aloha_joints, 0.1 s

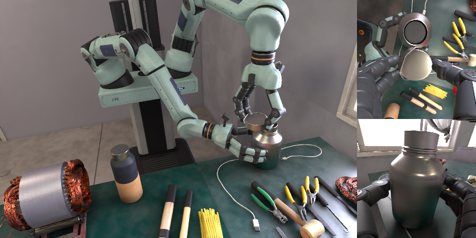R joints -31 84 -8 79 136 64 -104, 717 328 75, 59 80 -12, 81 -59 0, 90, tips 0 -57 177, 15 56 178, -15 54 178. L joints -19 58 -46 54 -7 90 162, 747 279 204, 0 -1 -100, 92 38 -1, 57, tips 0 39 176, 15 -41 178, -15 -39 178. Torso joints 480. Camera 1306 -52 576, -86 14 -49, 21 97 -9
[-0.324, 1.005, -0.810, 0.950, -0.128, 1.571, 2.823, 0.37, 0.000, 0.039, 0.176, 0.015, -0.041, 0.178, -0.015, -0.039, 0.178, -0.537, 1.463, -0.132, 1.380, 2.367, 1.112, -1.818, 0.59, 0.000, -0.057, 0.177, 0.015, 0.056, 0.178, -0.015, 0.054, 0.178, 0.480]

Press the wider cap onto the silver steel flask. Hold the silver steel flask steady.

[-0.322, 1.009, -0.846, 0.940, -0.114, 1.589, 2.922, 0.28, 0.000, 0.010, 0.167, 0.015, -0.015, 0.172, -0.015, -0.015, 0.172, -0.537, 1.464, -0.132, 1.379, 2.367, 1.112, -1.818, 0.49, 0.000, -0.025, 0.172, 0.015, 0.028, 0.175, -0.015, 0.026, 0.174, 0.480]
